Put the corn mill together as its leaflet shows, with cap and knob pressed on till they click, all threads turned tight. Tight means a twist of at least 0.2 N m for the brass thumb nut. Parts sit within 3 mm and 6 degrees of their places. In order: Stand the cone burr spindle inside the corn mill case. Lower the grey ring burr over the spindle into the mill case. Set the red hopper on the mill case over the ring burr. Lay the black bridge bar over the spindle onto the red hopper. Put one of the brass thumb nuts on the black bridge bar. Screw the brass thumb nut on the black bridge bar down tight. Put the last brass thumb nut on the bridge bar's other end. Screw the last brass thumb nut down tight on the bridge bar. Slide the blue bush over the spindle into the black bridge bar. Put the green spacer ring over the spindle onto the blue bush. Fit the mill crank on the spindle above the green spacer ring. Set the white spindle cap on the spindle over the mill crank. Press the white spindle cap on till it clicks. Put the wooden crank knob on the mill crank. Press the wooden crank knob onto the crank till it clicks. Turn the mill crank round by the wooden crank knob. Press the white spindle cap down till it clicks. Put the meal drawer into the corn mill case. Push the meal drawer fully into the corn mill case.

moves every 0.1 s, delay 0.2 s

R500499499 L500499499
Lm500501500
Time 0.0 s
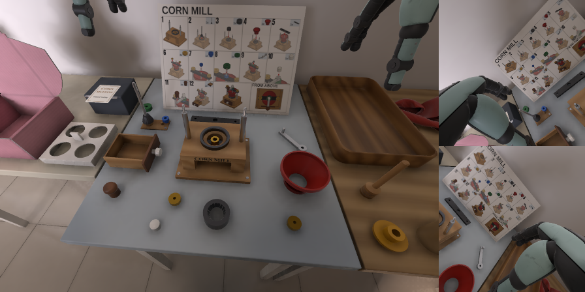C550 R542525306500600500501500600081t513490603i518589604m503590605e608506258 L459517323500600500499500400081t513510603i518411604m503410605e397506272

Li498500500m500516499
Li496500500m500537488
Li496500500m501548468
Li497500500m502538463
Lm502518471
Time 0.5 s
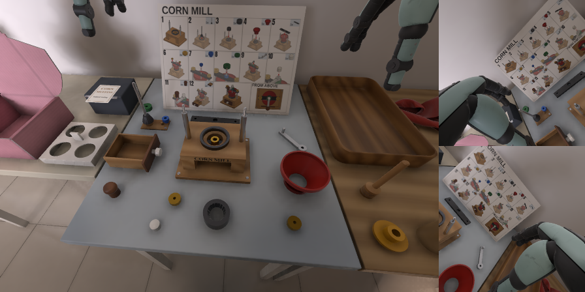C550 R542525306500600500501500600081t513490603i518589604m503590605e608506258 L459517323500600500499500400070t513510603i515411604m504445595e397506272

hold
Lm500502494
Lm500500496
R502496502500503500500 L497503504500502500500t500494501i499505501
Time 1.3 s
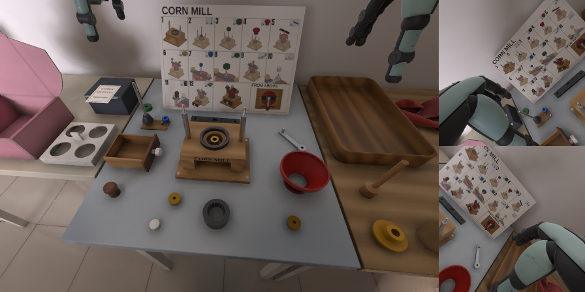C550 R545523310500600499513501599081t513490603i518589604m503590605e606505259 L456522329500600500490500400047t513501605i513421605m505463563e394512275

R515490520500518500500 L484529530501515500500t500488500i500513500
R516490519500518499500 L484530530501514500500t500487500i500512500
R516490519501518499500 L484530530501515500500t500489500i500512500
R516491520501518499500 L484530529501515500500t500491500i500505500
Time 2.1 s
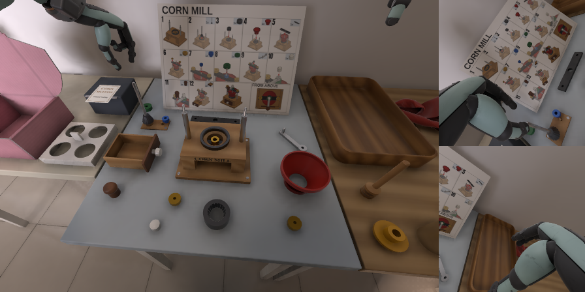C550 R558516328499600500562501578081t513490603i518589604m503590605e597496262 L443550355500600499449499414013t513478605i513443605m505463562e392537281

R516493520501518500500 L498505503501503500500t500498500i500501500m500500501
R514497518500516500500e480496511 Lt500493498i501508498m500500499
R512501514500513499500e483497509 L501498498t500502501i500497501m500500501
R507501508501508499500
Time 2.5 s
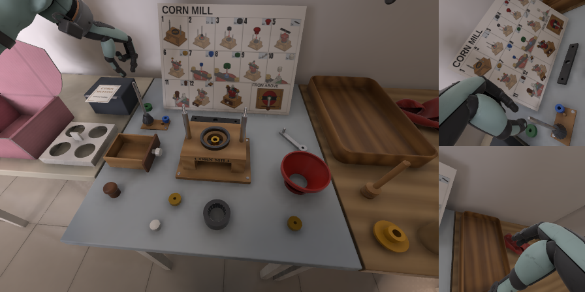C550 R565514338499600499581501559081t513490603i518589604m503590605e588492265 L441555358500600500443500418007t513474604i513447605m505464562e393540282

R503500502 Li499496501
R501499499
hold
hold
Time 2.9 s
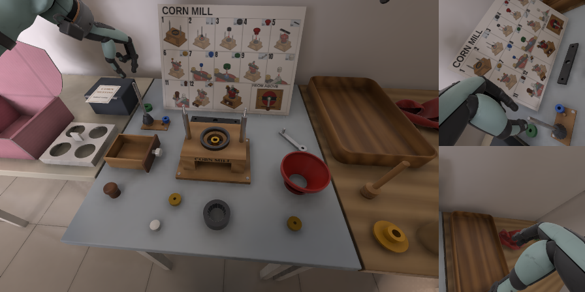C550 R567515340500600500585500553081t513490603i518589604m503590605e586492266 L441555358500600500443500418009t513476605i513446605m505463563e393540282

hold
hold
R501497498 L501496498
R501497497
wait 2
R500499499
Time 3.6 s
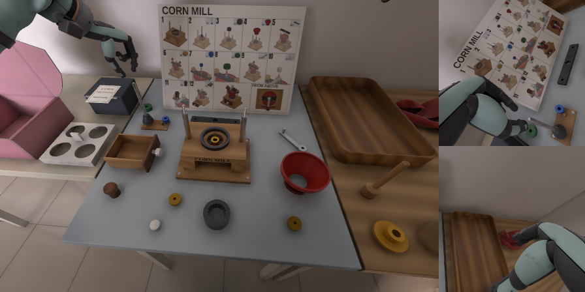C550 R567514340500600500585500553081t513490603i518589604m503590605e586492266 L441554358500600500443500418009t513476605i513446605m505463563e393540282

L500500498
L500506499
L501514500
L501519500
L500518499
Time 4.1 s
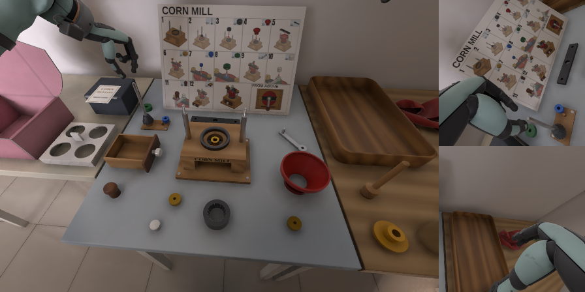C550 R567514340500600500585500553081t513490603i518589604m503590605e586492266 L441557358500600500443500418009t513476605i513446605m505463563e392542282

L500513499
L500507499
hold
hold
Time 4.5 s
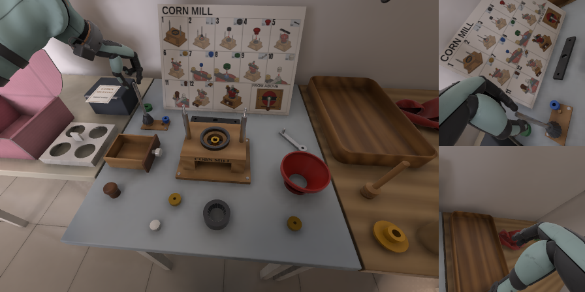C550 R567514340500600500585500553081t513490603i518589604m503590605e586492266 L441564359500600500443500418009t513476605i513446605m505463563e391546281

hold
L500499499t500494500i500505500
hold
Lt500494500
Lt500494500i501505500
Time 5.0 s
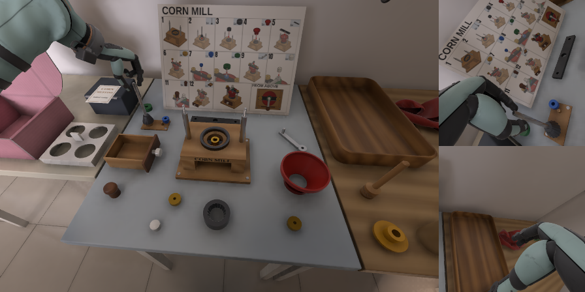C550 R567514340500600500585500553081t513490603i518589604m503590605e586492266 L441565359500600500443500418007t513474605i513447605m505463563e391546281

Lt500494500i501505500
Lt500494500i501505500
Lt500497499i500502499
Lt501493497i501506497m500500498
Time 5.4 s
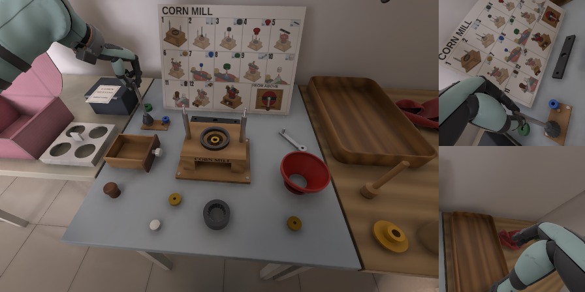C550 R567514340500600500585500553081t513490603i518589604m503590605e586492266 L441565359500600500443500418000t513469605i514452606m505463563e391546281

Lt501489495i502510495m500500497
Li502511496
Lm500500497
Lm500500497
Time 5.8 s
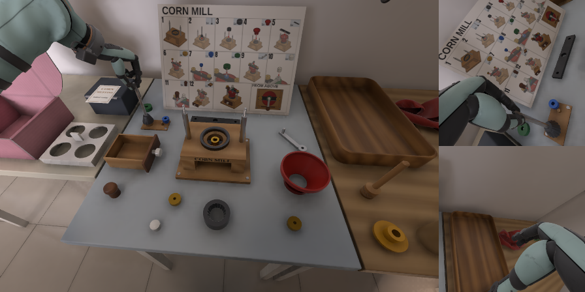C550 R567514340500600500585500553081t513490603i518589604m503590605e586492266 L441565359500600500443500418000t513467604i514453605m505463561e391546281

hold
Lm500500497
hold
L501496498
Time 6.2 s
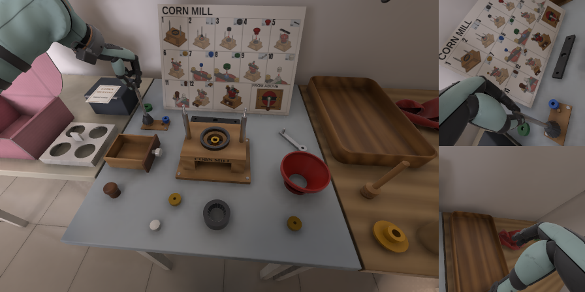C550 R567514340500600500585500553081t513490603i518589604m503590605e586492266 L441565359500600500443500418000t513467604i514453605m505463557e391546281

L501494498m500500498
L501489498
L503484498
L507480496m500499498
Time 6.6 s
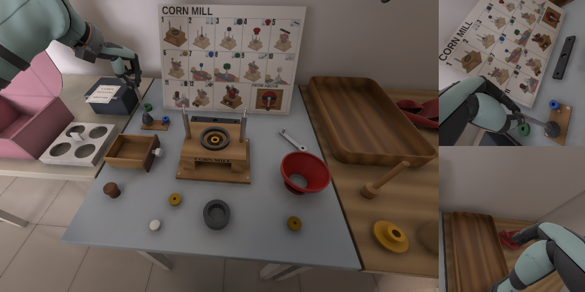C550 R567514340500600500585500553081t513490603i518589604m503590605e586492266 L441563358500600500443500418000t513467604i514453605m505463555e391545281

L512476494
L519475492
L527475489
L533476486
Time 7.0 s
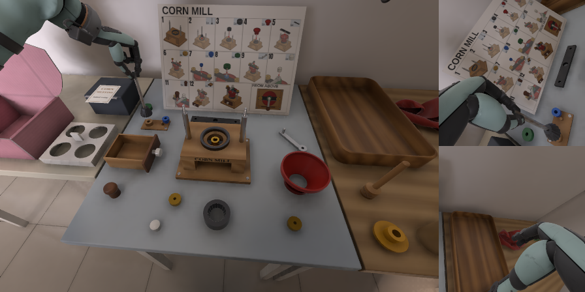C550 R567514340500600500585500553081t513490603i518589604m503590605e586492266 L447554356500600500443500418000t513467604i514453605m505462553e394540283

L538477484
L541479483
L543480482
L543482482
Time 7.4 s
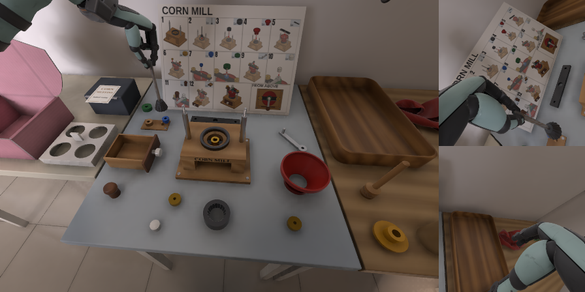C550 R567514340500600500585500553081t513490603i518589604m503590605e586492266 L463545350500600500443500418000t513467604i514453605m505462553e401533286

L543484482t502490496
L542487482
L540492483
L534498485
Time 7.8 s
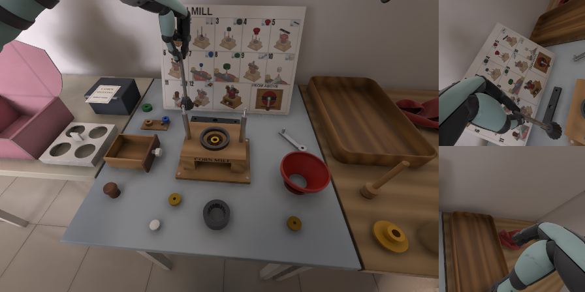C550 R567514340500600500585500553081t513490603i518589604m503590605e586492266 L481539343500600500443500418000t513467604i514453605m505462553e411527290

L526504488
L518508492
L510510495
L505509496
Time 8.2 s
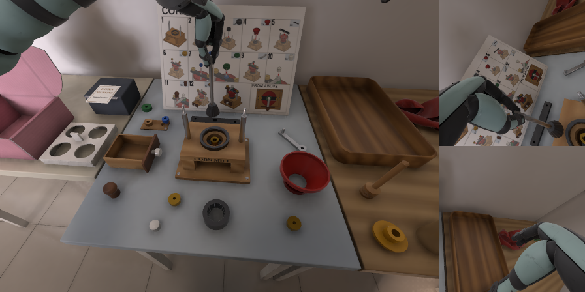C550 R567514340500600500585500553081t513490603i518589604m503590605e586492266 L494541338500600500443500418000t513468604i514453605m505462553e417526292

L501506498
L499503499
hold
hold
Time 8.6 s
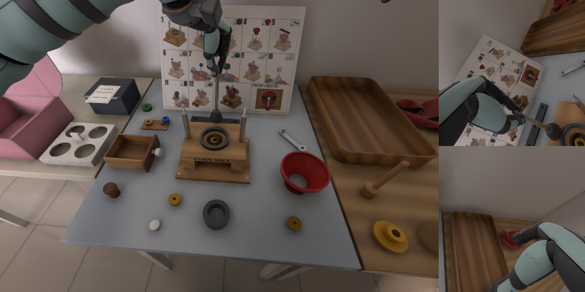C550 R567514340500600500585500553081t513490603i518589604m503590605e586492266 L495544338500600500443500418000t513468604i514453605m505462553e418528292

hold
L500498498
hold
L499498497
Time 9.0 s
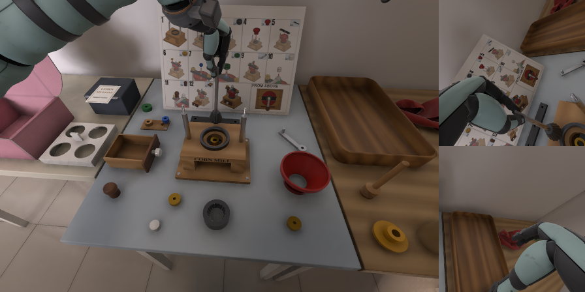C550 R567514340500600500585500553081t513490603i518589604m503590605e586492266 L495544338500600500443500418000t513468604i514453605m505462553e418528292

L499498496
L499498494t503490497
L499498492
L499498489
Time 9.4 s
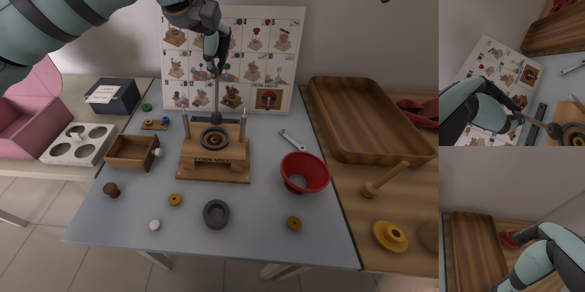C550 R567514340500600500585500553081t513490603i518589604m503590605e586492266 L495545336500600500443500418000t513468604i514453605m505462553e417527292

L498498487
L498498486
L498499486
L499500488
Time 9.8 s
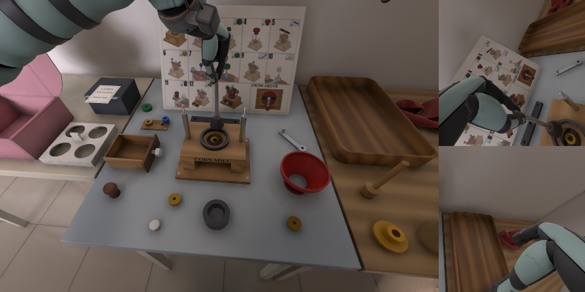C550 R567514340500600500585500553081t513490603i518589604m503590605e586492266 L494545331500600500443500418000t515468604i514453605m505462553e414527291

L499501491
L499504494
L499507496
L500508497
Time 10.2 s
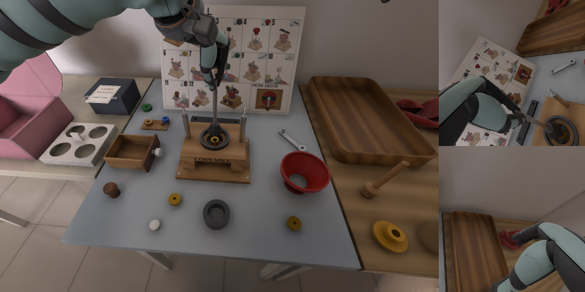C550 R567514340500600500585500553081t513490603i518589604m503590605e586492266 L494546328500600500443500418000t515468604i514453605m505462553e413527291

L500508498
L500506499t500490496e501511503
L499503499
L499501498
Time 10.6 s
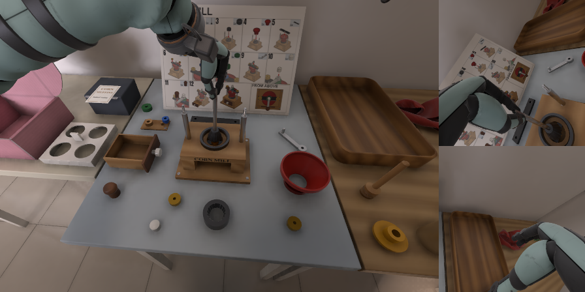C550 R567514340500600500585500553081t513490603i518589604m503590605e586492266 L494550327500600500443500418000t515468604i514453605m505462553e412529291

hold
hold
L500498499
Lt501492498i501508497
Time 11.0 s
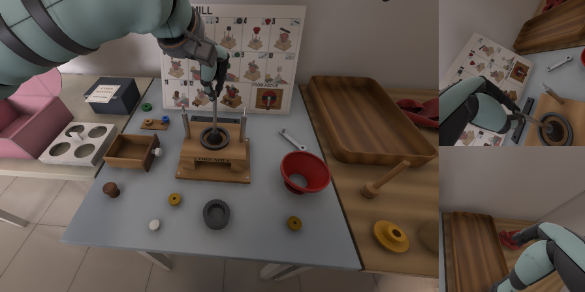C550 R567514340500600500585500553081t513490603i518589604m503590605e586492266 L494551327500600500443500418000t514468604i514453605m505462553e412530291

Lt500497499i500503499
Lt500501500i500499500
Lt500501500i500498500
Lt500502500i500498500
Lt500502500i500498500
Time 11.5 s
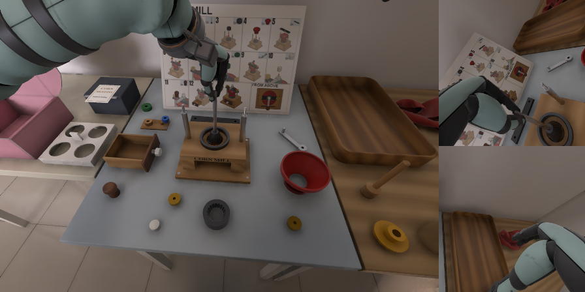C550 R567514340500600500585500553081t513490603i518589604m503590605e586492266 L494551327500600500443500418000t514469605i514452605m505462553e412530291

Lt500506500i500495500m500500501
Li499495500m500499503
Lt499505500m500501506
Lm500503505
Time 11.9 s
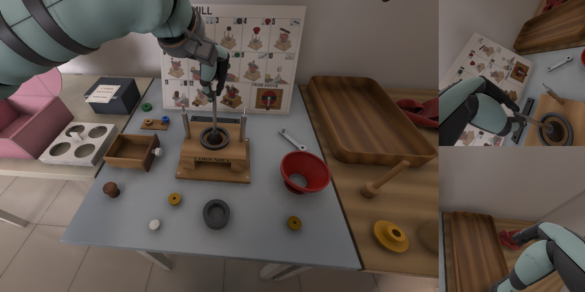C550 R567514340500600500585500553081t513490603i518589604m503590605e586492266 L494551327500600500443500418007t514474605i514447605m505462554e412530291

Lm500501505
L500497499i500499500m500501503
L499495499m500499503
L499486498
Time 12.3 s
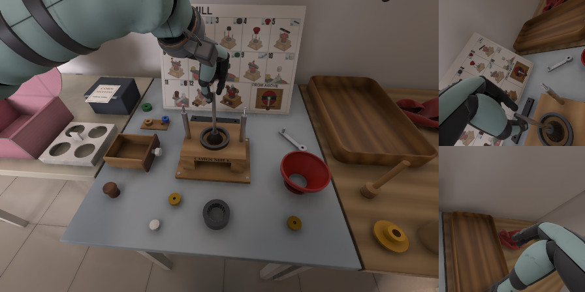C550 R567514340500600500585500553081t513490603i518589604m503590605e586492266 L494550327500600500443500418009t513476605i513445605m506464560e412530291

L500476497499501500500
L500474491499503498500
L500480482498504496500
L500495471496505495500
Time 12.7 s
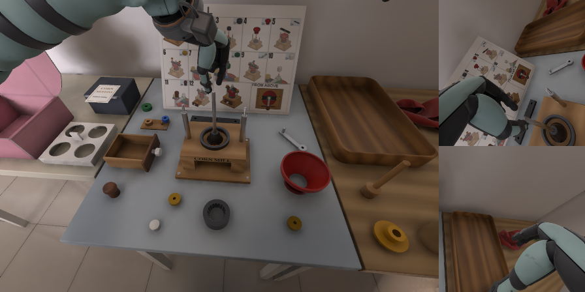C550 R567514340500600500585500553081t513490603i518589604m503590605e586492266 L494543326501600499441500419010t513476605i513445605m506463562e412525290

L499511463495507495500
L499523460495508495500
L500530461495508494500
L500534463494508494500
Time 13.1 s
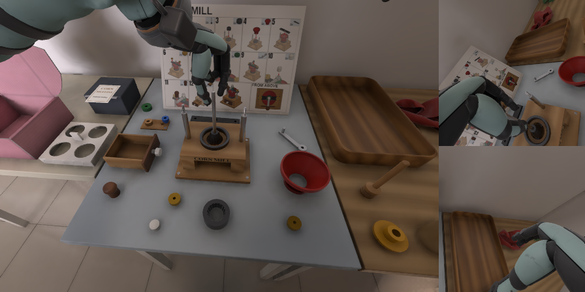C550 R567514340500600500585500553081t513490603i518589604m503590605e586492266 L494546311508599493434500425010t513476605i513445605m506463562e406528288

L500536465493508494500
L500539467493508495500e488539497
L500541470494508495500
L500542475494508495500
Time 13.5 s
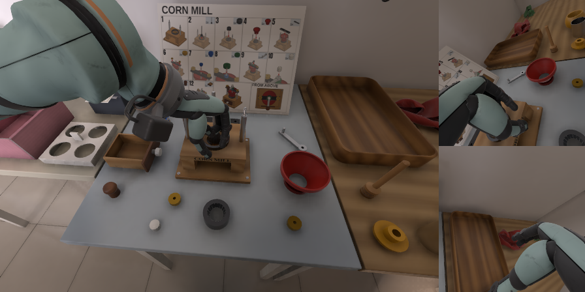C550 R567514340500600500585500553081t513490603i518589604m503590605e586492266 L495563296515597483425500434010t513476605i513445605m506463562e400542287

L500542479493507496500
L500536486494506496500
L500527492496505497500
L500514496
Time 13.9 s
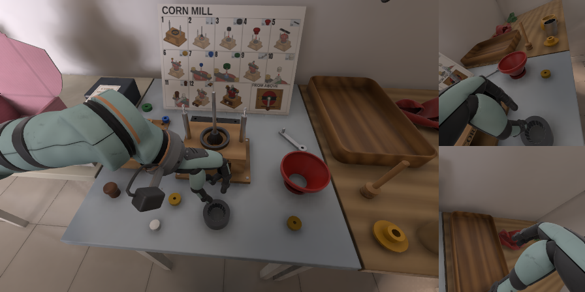C550 R567514340500600500585500553081t513490603i518589604m503590605e586492266 L495581287520594472419500442010t513476605i513445605m506463562e396559283

hold
hold
hold
Lt500501500i500499500m500500501
Lt500508502i500490502m499500509
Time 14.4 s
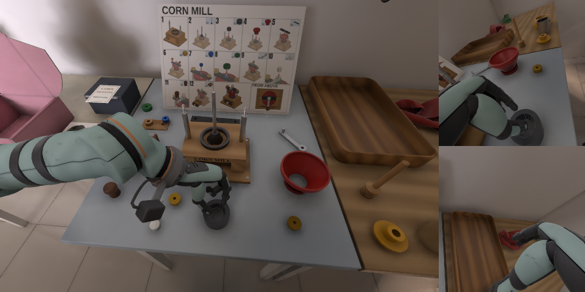C550 R567514340500600500585500553081t513490603i518589604m503590605e586492266 L495585286520593470417500444010t513477605i513445605m506463562e395563282

Lt500520502i502478502m498490528
Lt500529499i504474500m497464540
Lt500527497i504477497m499451534
Li506486496m501460517
Lm503477503
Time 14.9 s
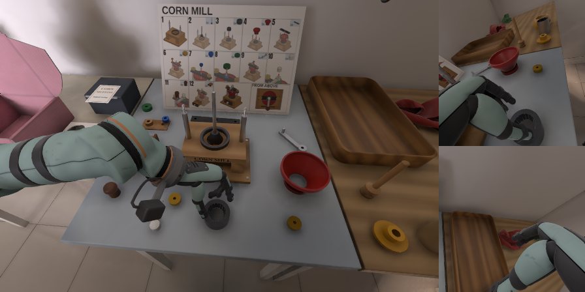C550 R567514340500600500585500553081t513490603i518589604m503590605e586492266 L495585286520593470417500444051t513497606i515422607m503447597e395563282

Lm502489499
hold
L500502499t500496501i500502500m500503500
L499509499i500502500m500505500
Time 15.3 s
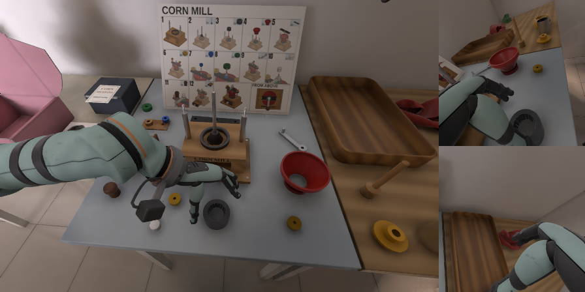C550 R567514340500600500585500553081t513490603i518589604m503590605e586492266 L495585286520593470417500444081t512510603i520415606m505413605e395563282

L499515499t500495501m500501500
L500518499t500493501i500497499m500501500
L500517499t500498500i500494498m500501500
L500511499t500499500i500495498m500501500e501515495
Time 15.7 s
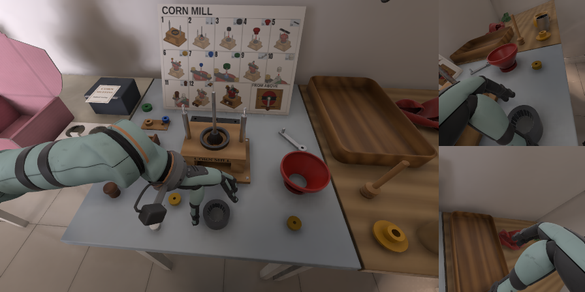C550 R567514340500600500585500553081t513490603i518589604m503590605e586492266 L495590286520593470417500444076t513506604i520420607m505415605e395567280

L500505499t500496500i500497499m500503500e501510497
L500501499501500500500t500501500m500501500
hold
hold
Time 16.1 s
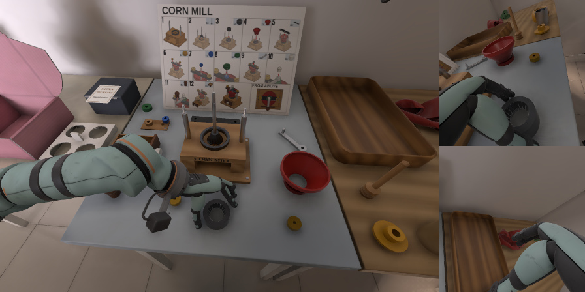C550 R567514340500600500585500553081t513490603i518589604m503590605e586492266 L495595286520593470417500444071t513502605i519419607m505417605e395571279

Li501497499
L500499499t500496500i501497498m500505500
Li501497498
Lt500496500i500497498m500505500
Lt500496500i500497498m500505500
Lt500496500i500497498m500505500
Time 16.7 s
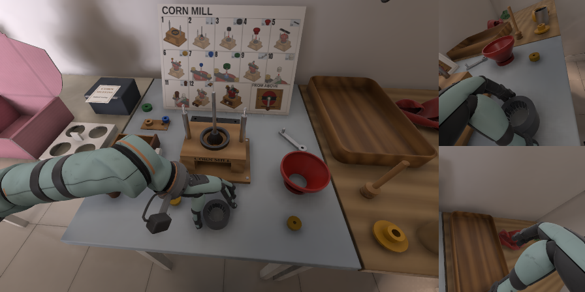C550 R567514340500600500585500553081t513490603i518589604m503590605e586492266 L495595286520594471417500444067t513500605i520420607m505422605e395571279

Lt500496500i500497498m500505500
Lt500496500i500492498m500505500
Lt500496500m500505500
Lt500496500m500505500
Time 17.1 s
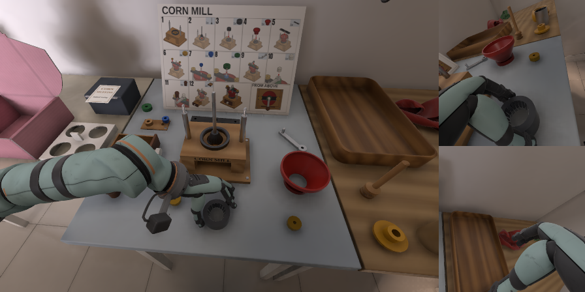C550 R567514340500600500585500553081t513490603i518589604m503590605e586492266 L495595286520594471417500444060t513496605i519420607m505427605e395571279

Lt500496500m501500500
Lt500499500i501500500m500501500
Lt500491499i500505501m500505499
Lt501483498i500509502m500509498
Lt501480498i499510502m500511498
L500493499500499500500t501480498m500513498
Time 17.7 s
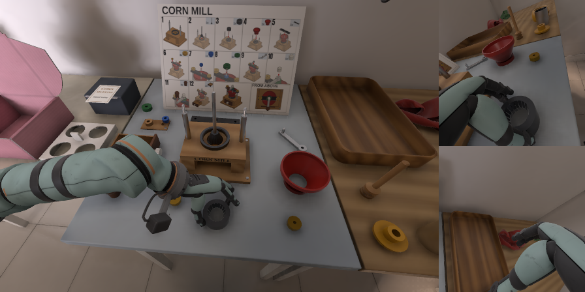C550 R567514340500600500585500553081t513490603i518589604m503590605e586492266 L495595286520594471417500444058t513493604i520416606m505429605e395571279

L500481500500496500500i500506500m500515497
L500469501500492500500i500504500m500517497
L499459502500487500500t500483497i500504500m500518496
L499455504500483500500t500482497i500502500
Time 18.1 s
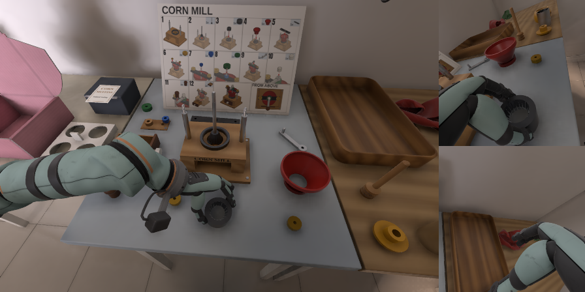C550 R567514340500600500585500553081t513490603i518589604m503590605e586492266 L495590287521594472420500440050t513489605i519425607m505428606e395565281

L499456507500482499500
L499457511500481499500
L499457514500481500500
L499459517500482500500
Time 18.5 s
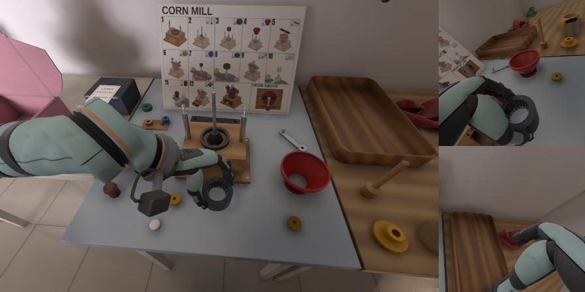C550 R567514340500600500585500553081t513490603i518589604m503590605e586492266 L494572290528593478438500422050t513489605i519426607m505428606e396548284

L499461520500482500500
L499462523500481500500e510471502
L499464525501481500500
L499467528501482500500
